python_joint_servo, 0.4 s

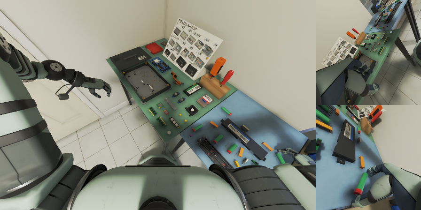R joints 158 71 -100 84 -78 -6 -64, 159 -628 20, 13 -1 -99, 99 -6 13, 75, tips 13 -4 105, 20 85 105, 5 81 105, -8 34 52. L joints 143 8 -39 105 -67 -30 -65, 445 273 180, 0 0 -100, -34 94 0, 30, tips 12 -18 104, 18 -61 105, 3 -61 105, -10 -61 102. Torso joints 689. Base. Head 0 58. Camera 121 -2 607, 53 0 -85, 0 -100 0
right.servo_j([2.749, 1.233, -1.749, 1.469, -1.362, -0.106, -1.120])
right.gripper.move(0.075)
right.move_thumb(0.013, -0.004, 0.105)
right.move_index(0.020, 0.085, 0.105)
right.move_middle(0.005, 0.081, 0.105)
right.move_ring(-0.008, 0.034, 0.052)
left.servo_j([2.487, 0.133, -0.684, 1.827, -1.177, -0.531, -1.140])
left.gripper.move(0.030)
left.move_thumb(0.012, -0.018, 0.104)
left.move_index(0.018, -0.061, 0.105)
left.move_middle(0.003, -0.061, 0.105)
left.move_ring(-0.010, -0.061, 0.102)
torso.move(0.689)
base.move(0.000, 0.000, 0.000)
head.move(-0.001, 1.014)

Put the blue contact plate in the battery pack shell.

right.servo_j([2.747, 1.219, -1.757, 1.478, -1.372, -0.108, -1.116])
right.gripper.move(0.074)
right.move_index(0.020, 0.083, 0.105)
right.move_middle(0.005, 0.082, 0.105)
right.move_ring(-0.008, 0.033, 0.055)
left.gripper.move(0.031)
left.move_ring(-0.011, -0.061, 0.102)
